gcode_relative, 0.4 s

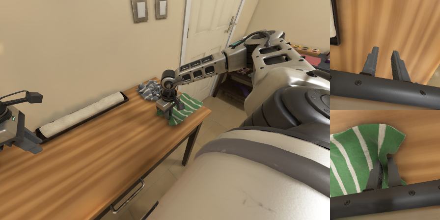R 374 -335 813, 0 -1 -100, -5 100 -1, 12. L 491 117 932, -1 0 -100, -100 7 1, 26. Base. Head -43 46. Camera 99 -54 1259, 51 -48 -72, -68 -73 0

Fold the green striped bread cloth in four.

T1 G91 G1 X0.0 Y-2.2 Z1.0 A0.2 B-0.3 C0.0 S5.8
